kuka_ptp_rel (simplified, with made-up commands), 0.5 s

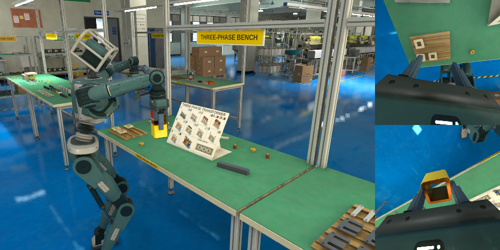R joints 46 114 -33 90 -73 104 -15, 259 -602 1133, 1 1 -100, -3 100 1, 59. L joints 125 71 -95 125 -64 107 -124, 318 288 1124, 0 0 -100, 0 -100 0, 71. Torso joints 395. Base. Camera -32 -1750 1506, 33 89 -30, 94 -35 0

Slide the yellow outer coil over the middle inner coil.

R: PTP_REL {A1 0.12, A2 0.04, A3 -0.07, A4 0.06, A5 0.01, A6 0.02, A7 0.01}
R: GRIP(52.1)
L: PTP_REL {A1 0.03, A2 0.06, A3 0.02, A4 0.05, A5 0.02, A6 0.02, A7 0.01}
SET_base({forward -6.0, left 2.6, turn_left 3.13})
